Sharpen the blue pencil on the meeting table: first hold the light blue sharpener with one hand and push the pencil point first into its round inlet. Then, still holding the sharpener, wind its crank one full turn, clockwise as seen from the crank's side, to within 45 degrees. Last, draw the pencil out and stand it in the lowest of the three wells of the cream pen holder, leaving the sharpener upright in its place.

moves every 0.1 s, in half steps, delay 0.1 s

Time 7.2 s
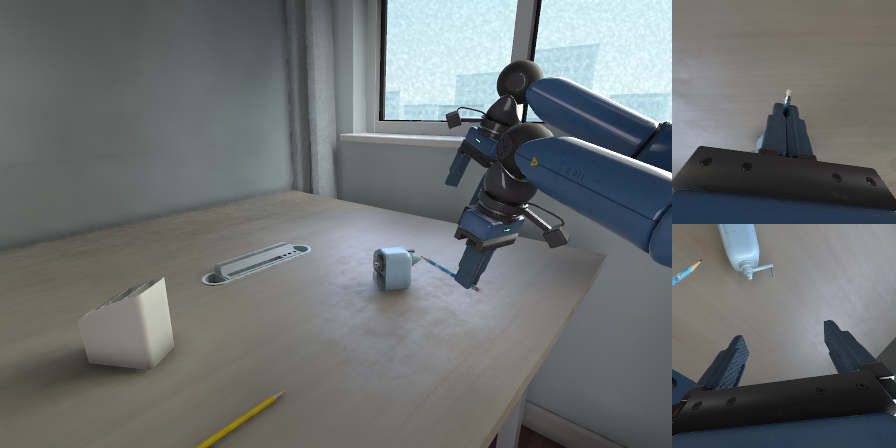C518 R564544446472594521480473594094e643518392 L552569399478595520415492447005e587522311

R449524482492498494500 L418470491496566525500
R450524480490500495500 L418470491497566527500
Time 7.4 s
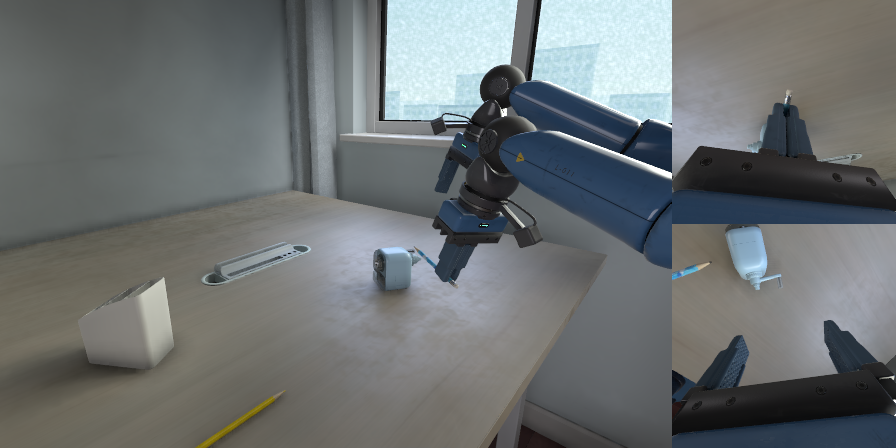C518 R558547444474595517479477595094e638516394 L543566398476594525406484470005e586522310

R450524480489500493500 L419468493496564529500
R450524480489498493500 L421468492494562530500
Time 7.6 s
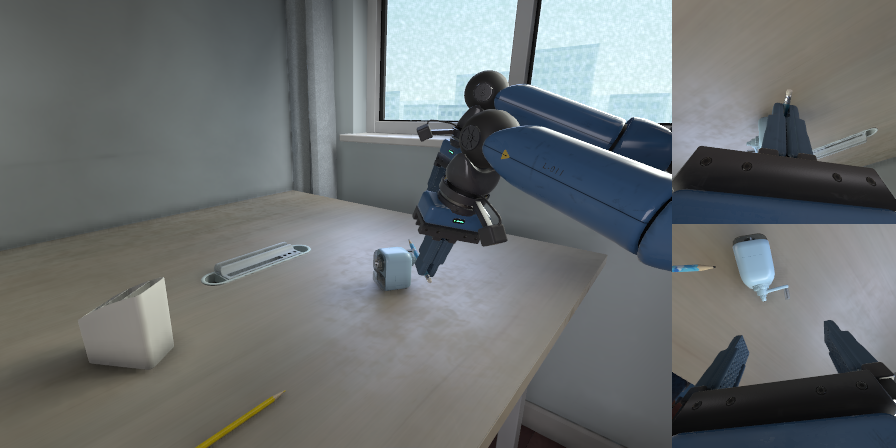C518 R553550442477596514479481596094e634514396 L534562397474592530403475494005e585522309

R448522480490498495500 L418468491494562532500
R448524480490500495500 L418470491492562532500
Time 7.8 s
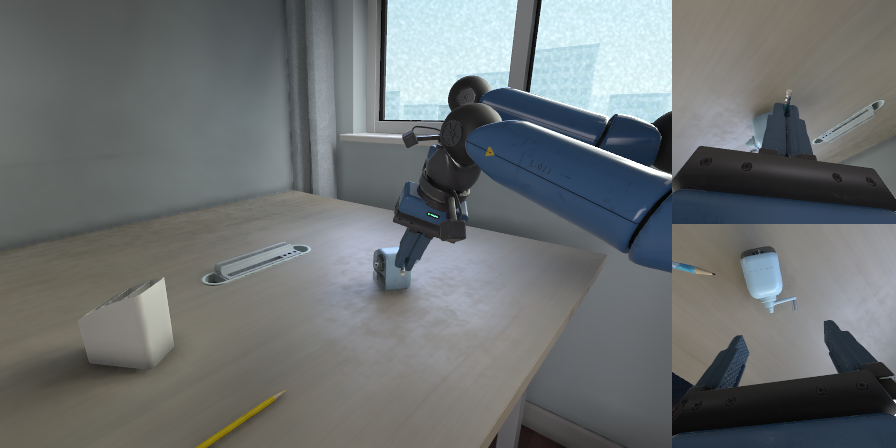C518 R547553440479597509477486596094e629511397 L525559396472589535408465517005e584521310

R450524480492500494500 L419470493491560535500
R453522481492498494500 L421470492491558535500
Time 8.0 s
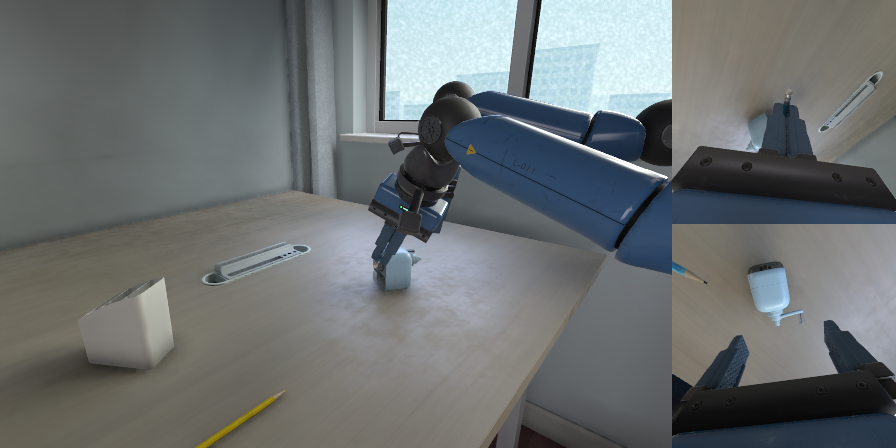C518 R541555438481598506477490597094e623508399 L516556395470587540419455538005e582521311

R457518481492498494500 L432474493492550532500
R463516486492500496500 L442478493495542527500
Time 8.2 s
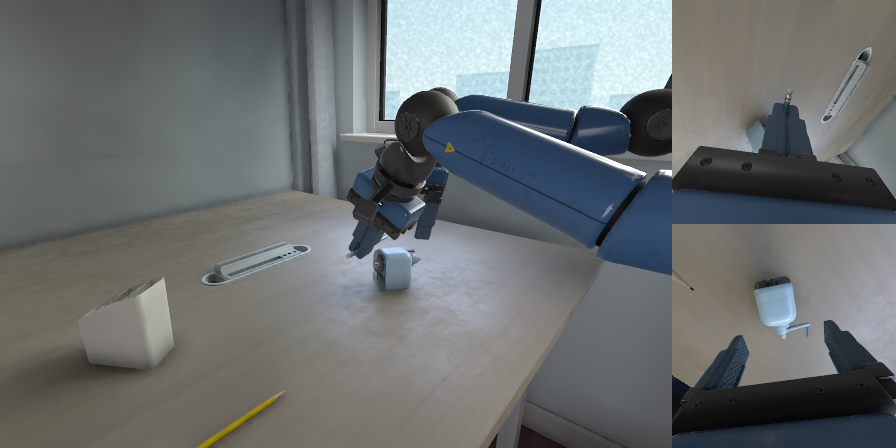C518 R536558435484599502476494597094e618504400 L507552395468584544436447556005e579521312

R471514489493500498500 L453480493494536524500
R475510490495500498500 L461482497495528521500
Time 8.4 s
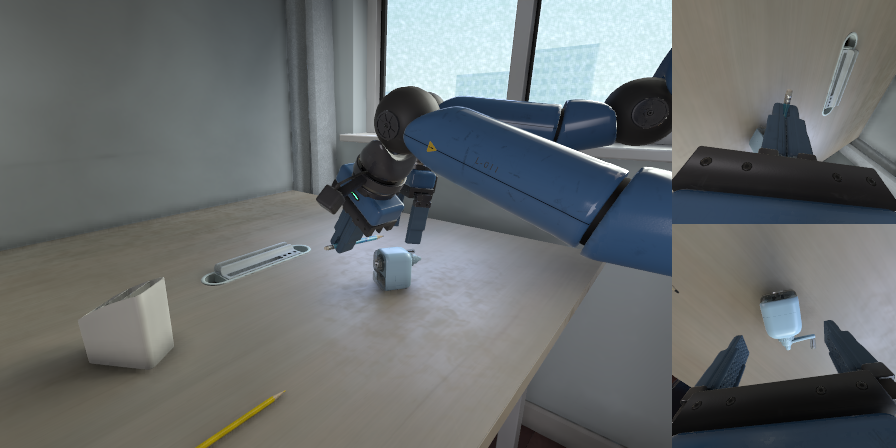C518 R532560434486599499476497597094e613501401 L500550394467582548452442566005e577520313

R485504495 L478490497498516511500
hold
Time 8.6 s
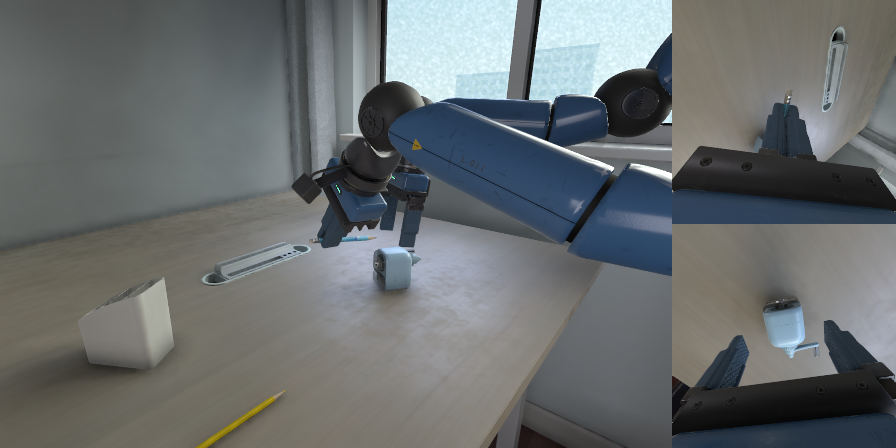C518 R529561433487599497476500597094e610498402 L496548394466580550465440572005e575520314

hold
hold
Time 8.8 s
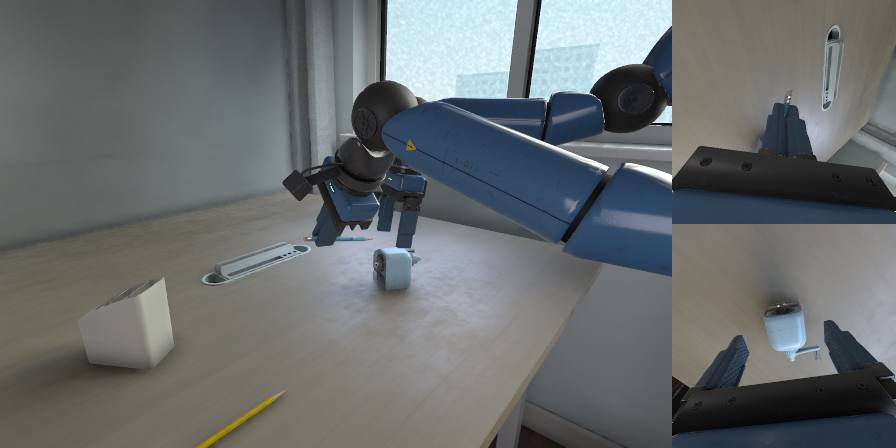C518 R528562433487599497476500597094e609497402 L495548393466579551467440573005e574520314

hold
R500518500500500500482
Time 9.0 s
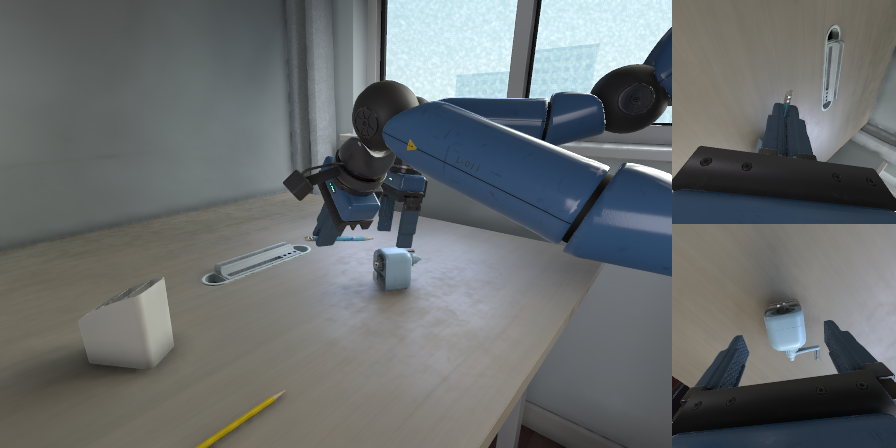C518 R528561433487599497476500597094e609497402 L495548393466579550467440573005e574520314

R500536500
R501552502
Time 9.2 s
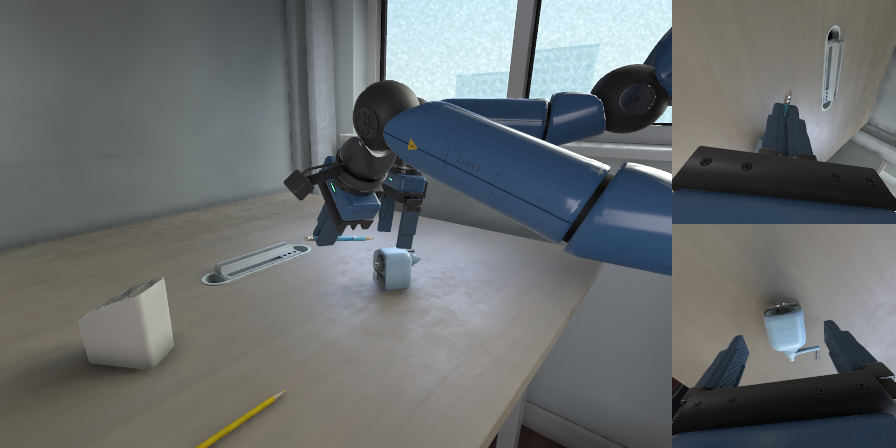C518 R528563433487599497476500597094e609497402 L495548394466579550467440573005e574520314

R501558502
R501548502
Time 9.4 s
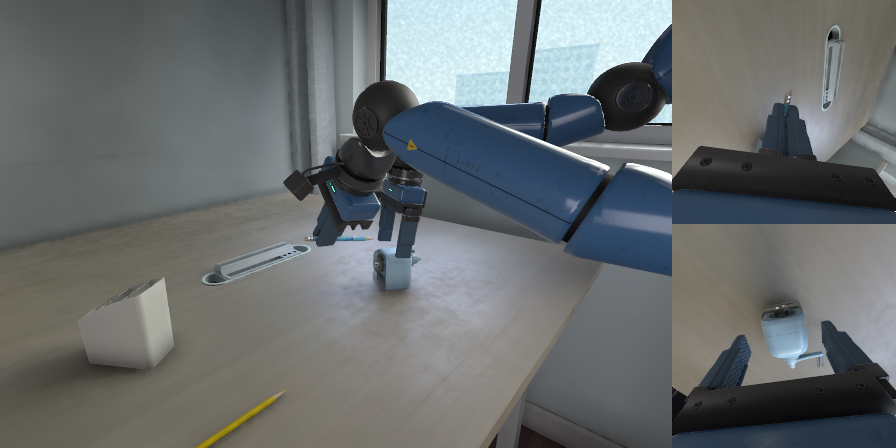C518 R528569433487599497476500597081e608496403 L495548394466579550467440573005e574520314

R500530500
R500514500
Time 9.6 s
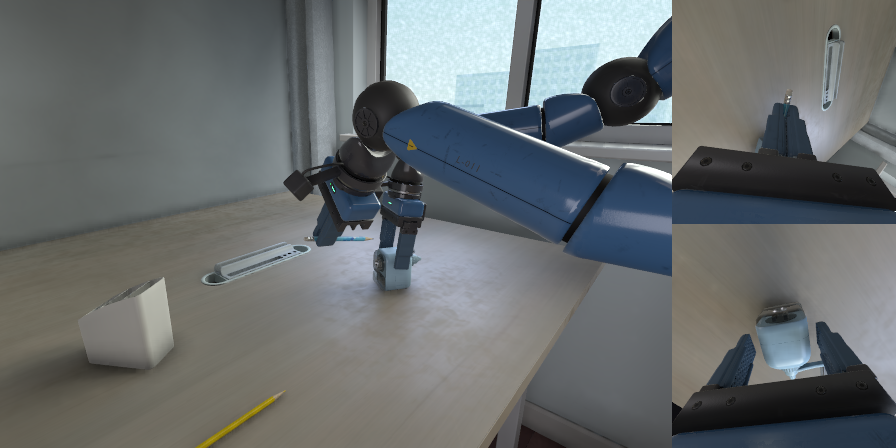C518 R529575433487599497476500597076e607494404 L495548394466579550467440573005e574520314

hold
hold
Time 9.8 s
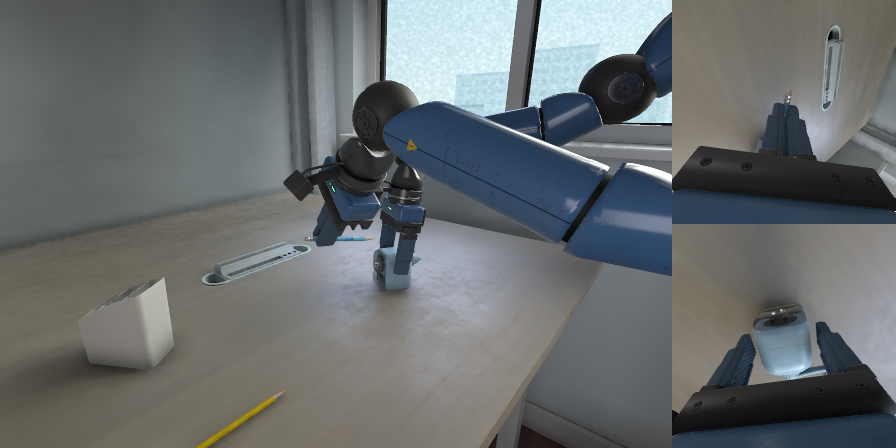C518 R528576433487599497476500597076e606493404 L495548394466579550467440573005e574520314

R500500500500500500460
R500500500500500500460
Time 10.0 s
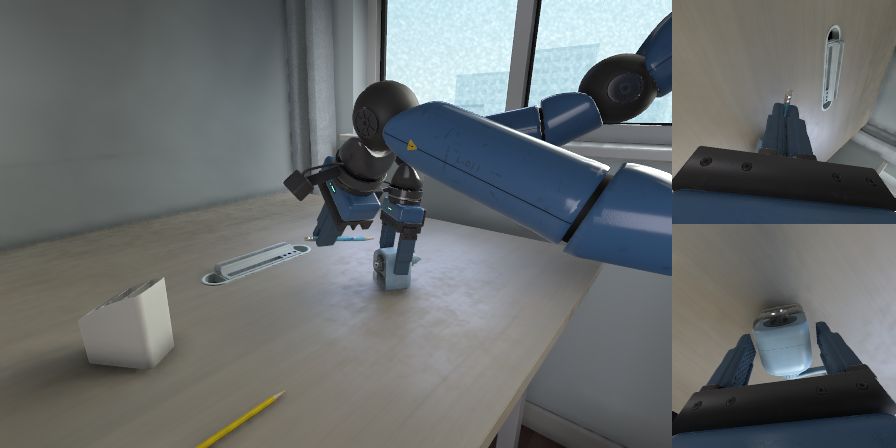C518 R528576433487599497476500597076e606493404 L495548394466579550467440573005e574520314

R500498500500500500460
hold
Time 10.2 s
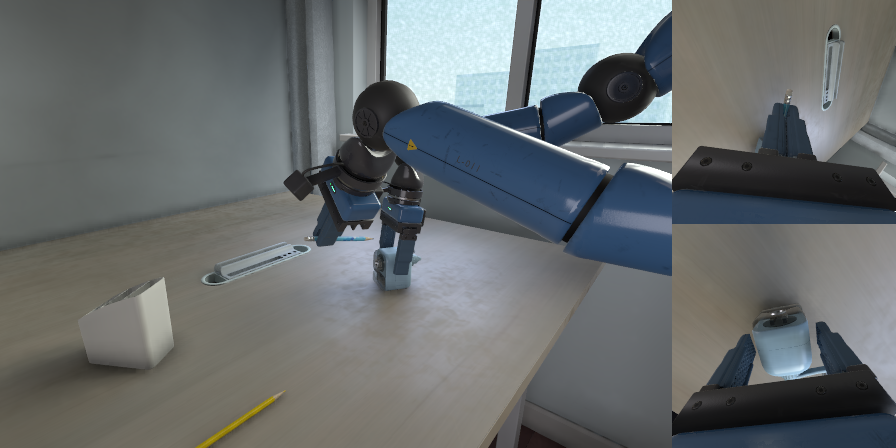C518 R528576433487599497476500597073e606493404 L495548394466579550467440573005e574520314

R500500500500500500460
R500500500500500500490
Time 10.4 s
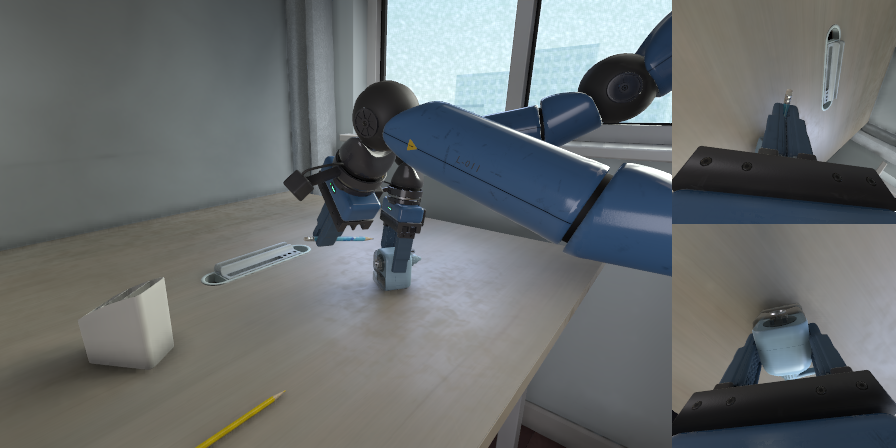C518 R528576433487599497476500597056e606493404 L495548394466579550467440573005e574520314

R500500500500500500490
R500500500500498500490
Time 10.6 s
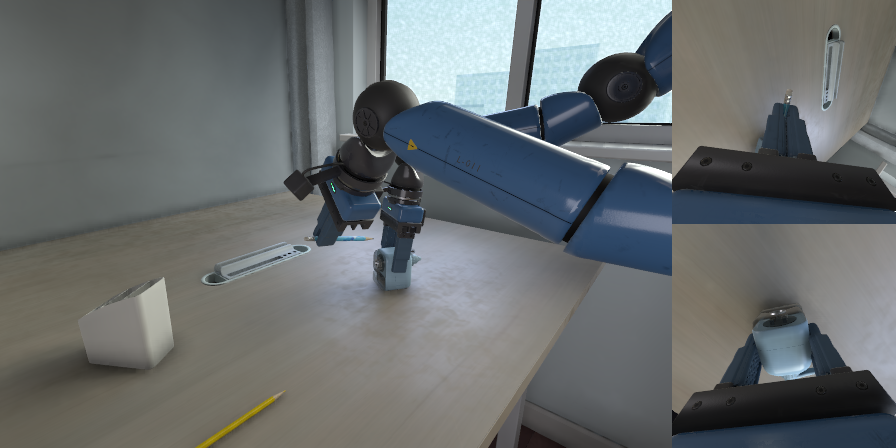C518 R528576433487599497476500597056e606493404 L495548393466579550467440573005e574520314

hold
R500500500500500500500
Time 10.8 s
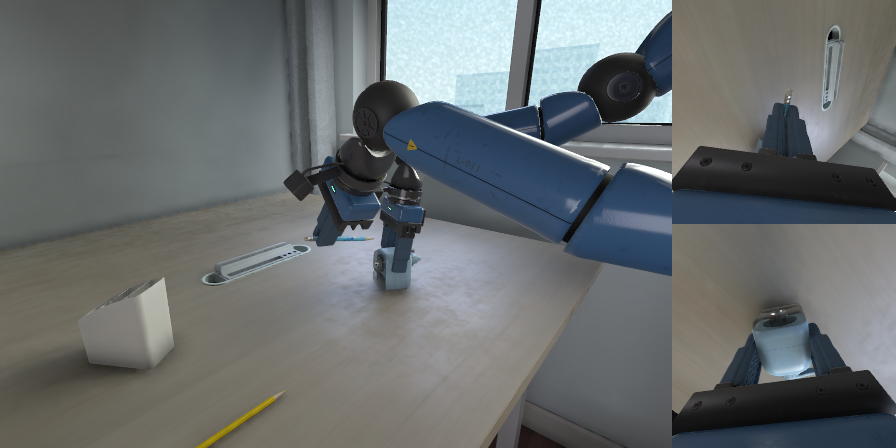C518 R528576433487599497476500597056e606493404 L495548394466579550467440573005e574520314

hold
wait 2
R501482497
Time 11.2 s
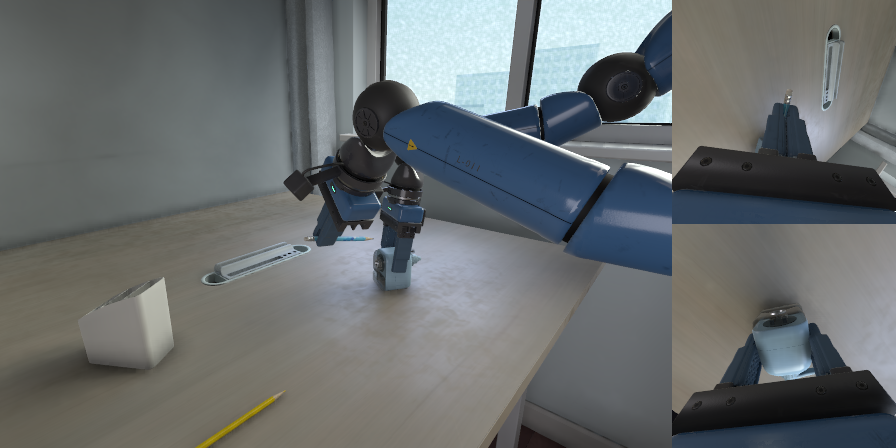C518 R528576433487599497476500597056e605493404 L495548393466579550467440573005e574520314

R502464493499498503500 L501500502
R504452475496486508500 L506500504
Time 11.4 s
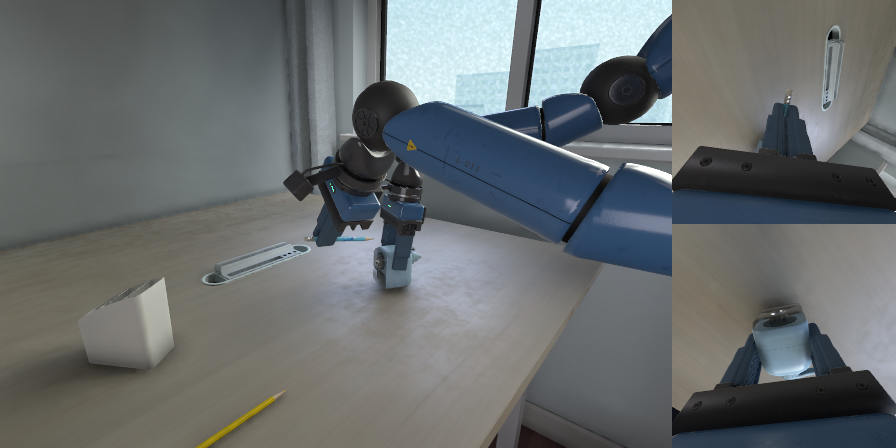C518 R528574433487599497476500597056e606494404 L495548394466579550467440573005e574520314

R510446456495472515500 L511502507
R515444441495464521500 L515504507
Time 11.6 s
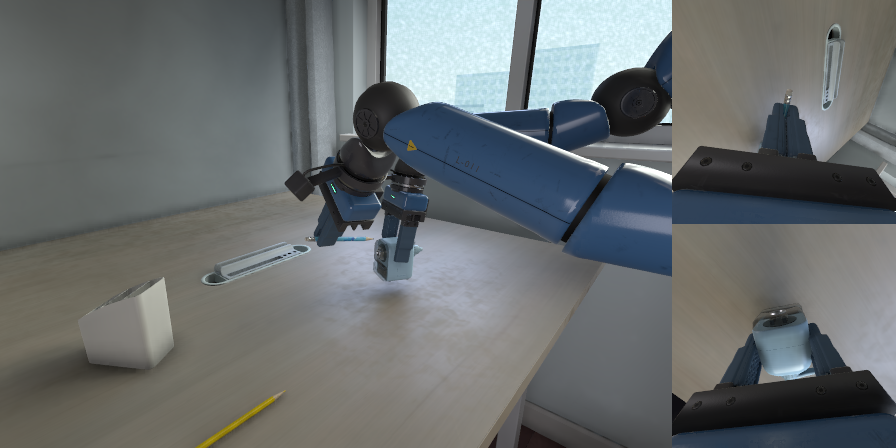C518 R529568429483598494469500595056e610498402 L495548394466580550467440573005e575520314

R517446434494462524500 L515504507
R512460449496470518500 L519504512
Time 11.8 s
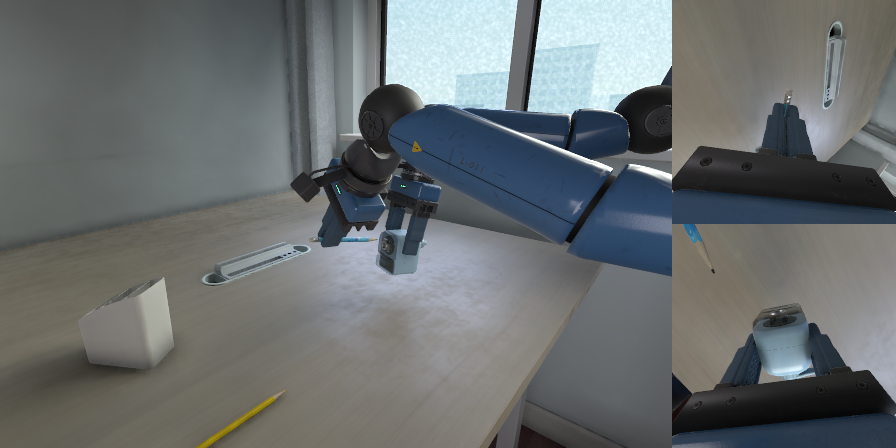C518 R531562423476596490456498590056e617504398 L497549395466579550467440573005e575520314

R505480473497484510500 L525506517
R501494491497494503500 L519506512
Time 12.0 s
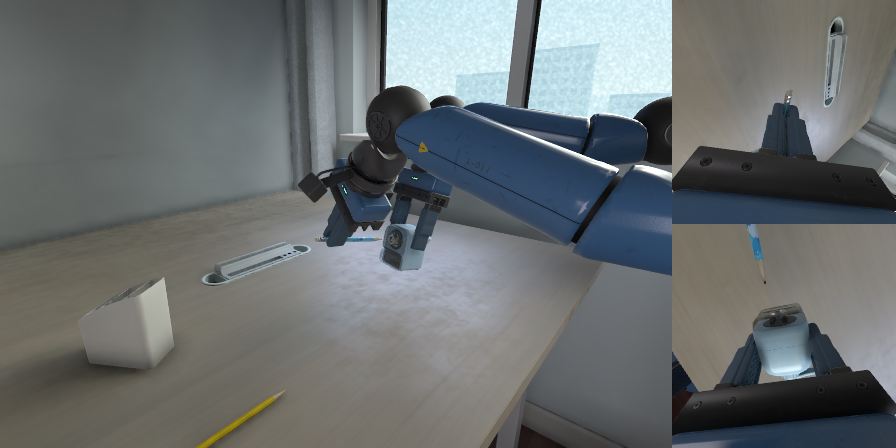C518 R532559418471595486447496585056e622508396 L499549397466579550467440573005e576520314

hold
hold
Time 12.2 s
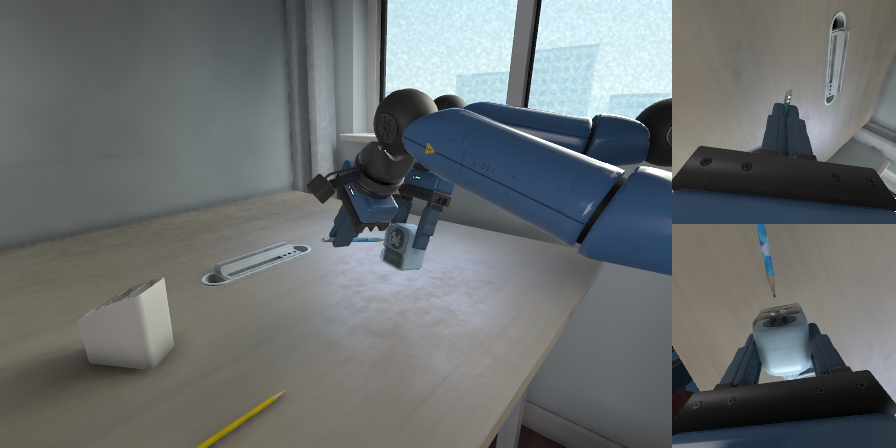C518 R532558417470594485446497584056e623509395 L501550398466579550467440573005e577520314

hold
hold
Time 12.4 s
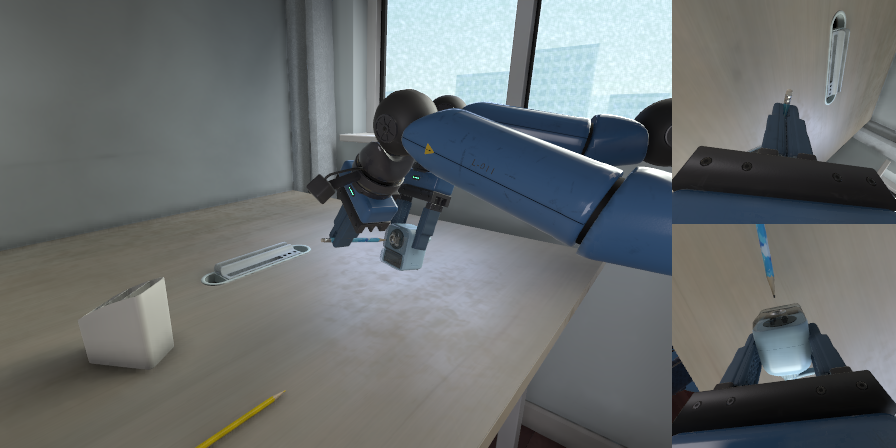C518 R532559417471594485446497584056e623509395 L501550398466579550467440573005e577520314

hold
L510502505
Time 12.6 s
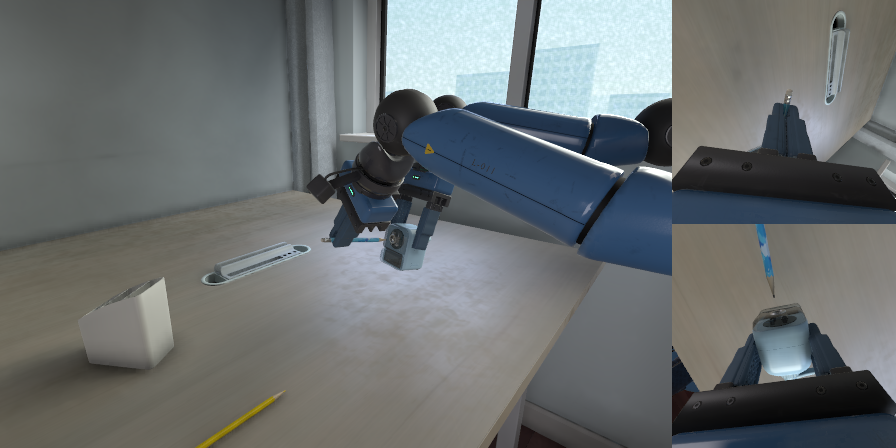C518 R532558417471594485446497584056e623509396 L501550398466579550467440573005e577520314

L519504510500498500500
L522504513
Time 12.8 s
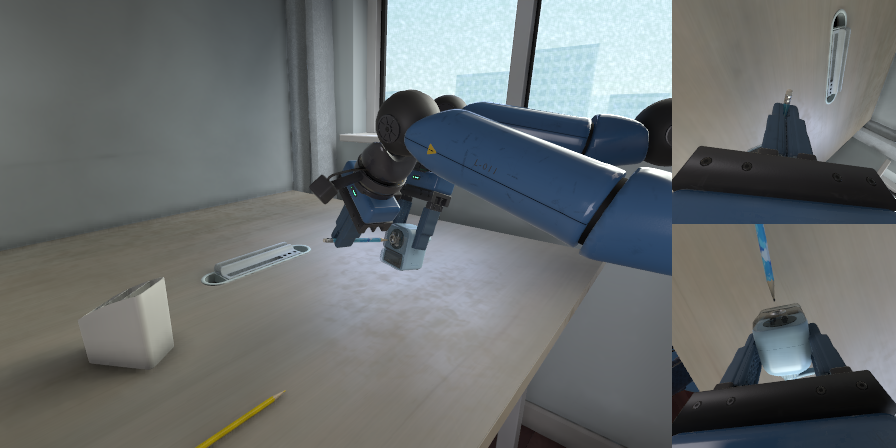C518 R532558417471594485446497584056e623509396 L502550398466580550467440573005e577520314

L522504513
L522504513
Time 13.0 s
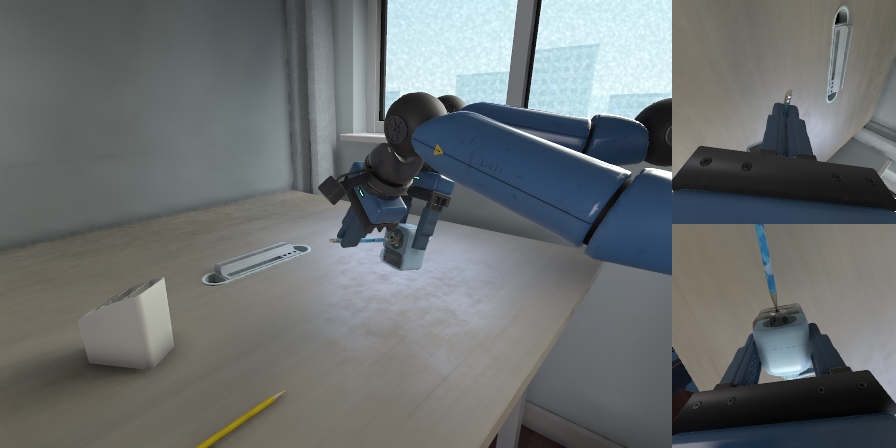C518 R532559417471594485446497584056e623509395 L505551400466579550467440573005e578521313

L522504513
L522504515
